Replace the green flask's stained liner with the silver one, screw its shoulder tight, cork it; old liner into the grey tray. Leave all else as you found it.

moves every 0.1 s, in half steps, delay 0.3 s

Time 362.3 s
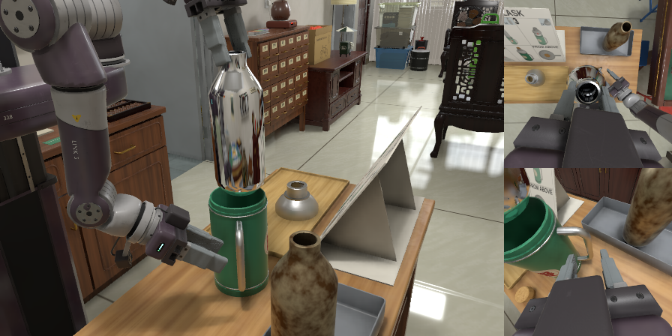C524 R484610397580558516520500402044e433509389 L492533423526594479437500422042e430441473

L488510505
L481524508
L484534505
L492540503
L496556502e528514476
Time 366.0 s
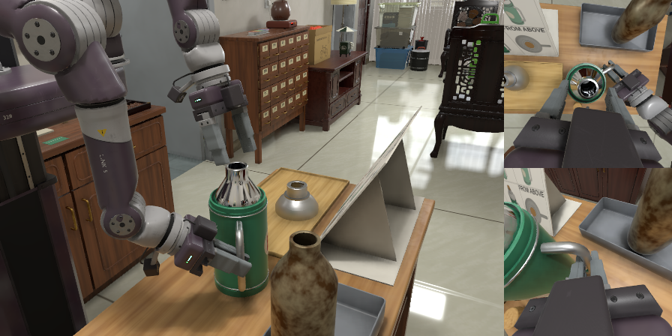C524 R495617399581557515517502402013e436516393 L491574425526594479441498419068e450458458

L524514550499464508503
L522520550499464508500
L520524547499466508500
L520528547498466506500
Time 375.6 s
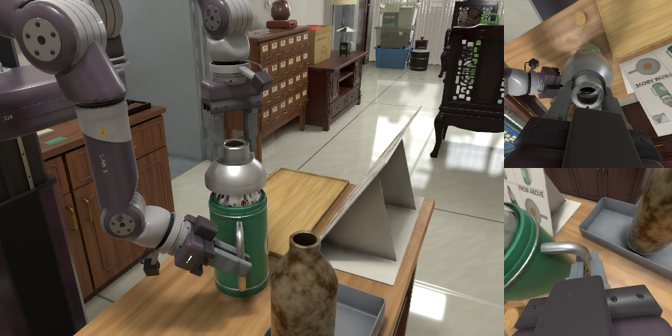C524 R495617398581557515517502402013e436516393 L490574425500600500590500544053e456461453

L496510500
hold
hold
hold
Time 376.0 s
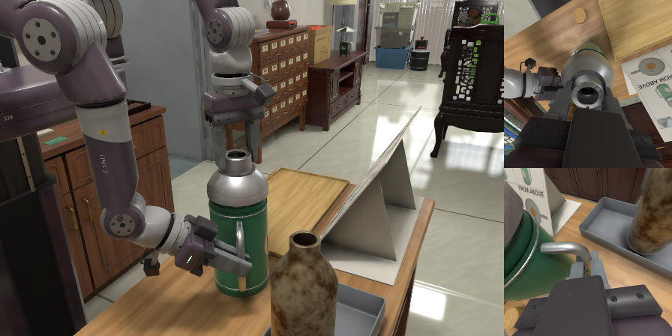C524 R495617398581557515517502402013e436516393 L491578424500600500590500544053e458465451

L498504504
L498510506502500500500
L498512506
L498512502500508500500
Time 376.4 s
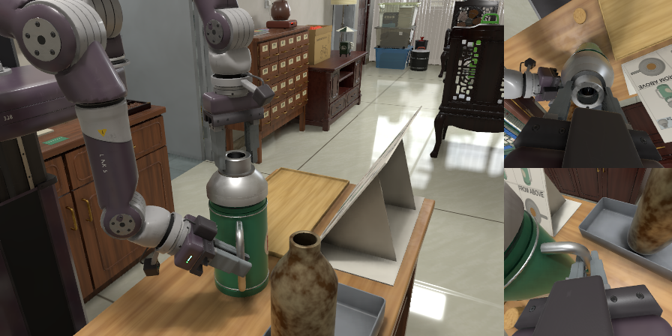C524 R495617398581557515517502402013e436516393 L490579424500600500590500544053e458465451

L498506502500546500500
L498502502500586500500
L498502502502604500500
L498502502502608500500
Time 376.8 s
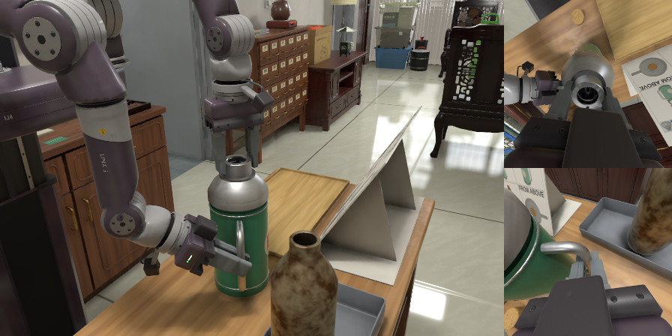C524 R495617399581557515517502402013e436516393 L491581425500600500591500542053e459466450

L498502502502610500500
L498502502502608500500
L498502502502608500500
L498502502502608500500
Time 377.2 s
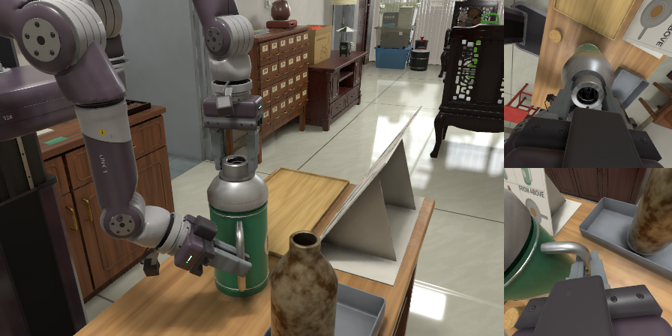C524 R495617399581557515517502402013e436516393 L490581425500600500593500463053e459467450

L498502504502608500500
L498502504502610500500
L498502504504608500500
L498502502504608498500
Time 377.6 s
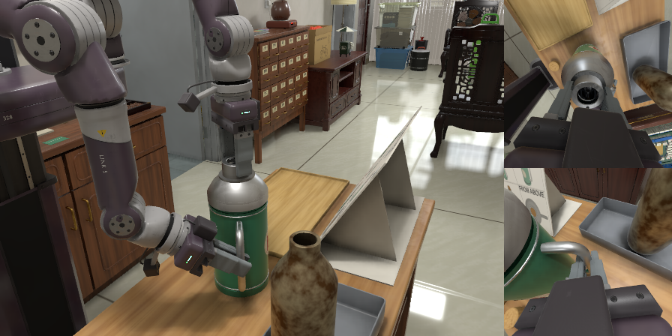C524 R495617399581557515517502402013e436516393 L490581425500600499537499407053e459467450

L498502502504608498500
L498502504504608498500
L500502504504608498500
L500502504504610498500
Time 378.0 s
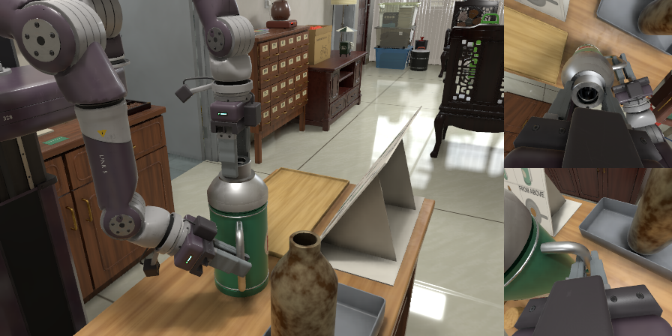C524 R495617398581557516517502402013e436516393 L490581424500600499458499409053e459467450

L498502504502610498500
L498502504502608496500
L500502504502608496500
L500502502502608496500
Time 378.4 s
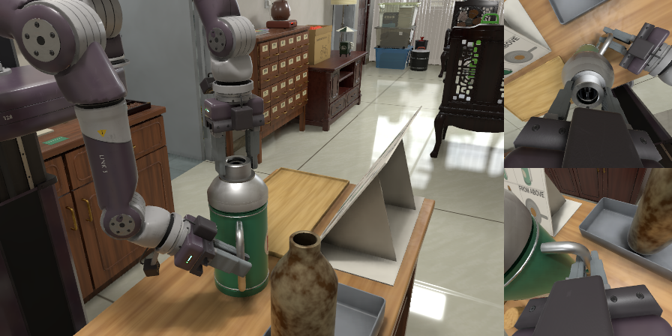C524 R495617399581557515517502402013e436516393 L490582425499600500405499469053e459467450

L500502502502610496500
L500502502502608496500
L500502502500608498500
L500502502500608498500
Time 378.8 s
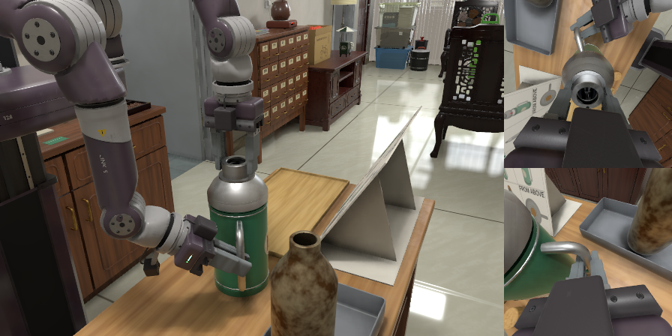C524 R495617399581557515518502402013e436516393 L490582425499600500412499548053e459467450

L498502502500608498500
L498502502500604498500
L498502502500578498500
L500502502500546500500
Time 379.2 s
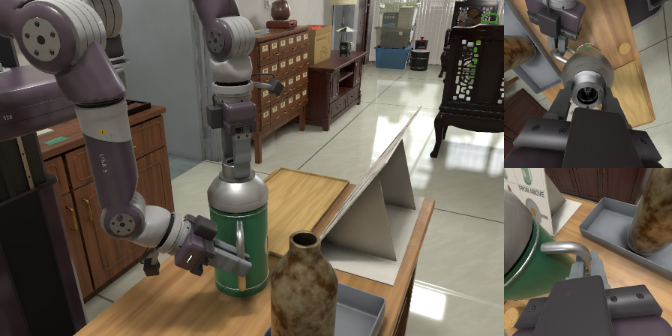C524 R495617399581557515517502402013e436516393 L490582425500600500464500593053e459467450

L500502502500522500500
L498502502500508500513
hold
hold
